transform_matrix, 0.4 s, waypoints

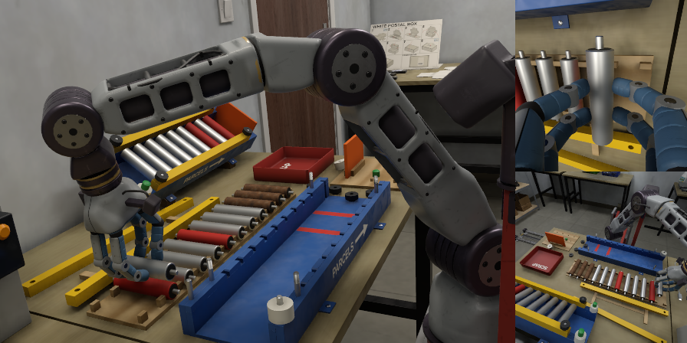R 738 355 78, -1 -27 -96, 0 96 -27, 20, tips 18 -18 146, 18 18 146, -18 19 146, -18 -18 146. Camera 205 887 434, 48 -83 -30, -88 -47 -10
matrix: -1.000 -0.003 -0.007 0.738 -0.001 0.962 -0.273 0.355 0.008 -0.273 -0.962 0.078; gripper: 0.020; thumb: 0.018 -0.018 0.146; index: 0.018 0.018 0.146; middle: -0.018 0.019 0.146; ring: -0.018 -0.018 0.146

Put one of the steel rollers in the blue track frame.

matrix: -1.000 -0.003 -0.009 0.647 0.000 0.961 -0.275 0.214 0.010 -0.275 -0.961 0.103; gripper: 0.006; thumb: 0.018 0.005 0.134; index: 0.018 -0.016 0.128; middle: -0.018 -0.016 0.127; ring: -0.018 0.015 0.128
